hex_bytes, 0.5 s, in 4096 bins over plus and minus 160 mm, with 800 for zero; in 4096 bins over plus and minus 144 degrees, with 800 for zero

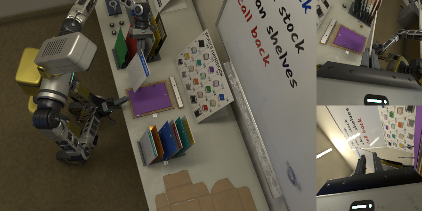R -59 1802 698, 80 -55 26, 48 83 27, 22. L 12 1605 870, -1 67 -74, -87 -37 -31, 4. Base. Camera 1916, 6 94 35, 100 -6 0

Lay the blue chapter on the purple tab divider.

7C56527C68CC7E882BCDEB36853A0179D7F2718FFA800800800
